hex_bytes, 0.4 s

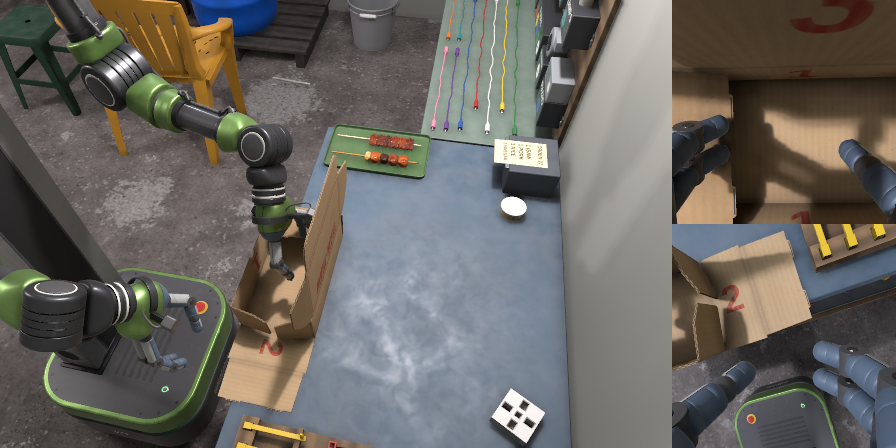R -280 779 364, 34 94 -4, -43 11 -90, 44, tips 0 -31 145, 12 31 147, -12 30 147. L -107 831 577, 28 96 -4, -32 5 -94, 84, tips 0 52 145, 12 -50 146, -12 -49 144. Base. Camera 1684, -3 79 61, 100 4 0

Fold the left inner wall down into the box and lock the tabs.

7E980D7E6805808801A7280080080080080080080080080080A82485B84D7CD8055348007EC7FF800800800800804812800800800
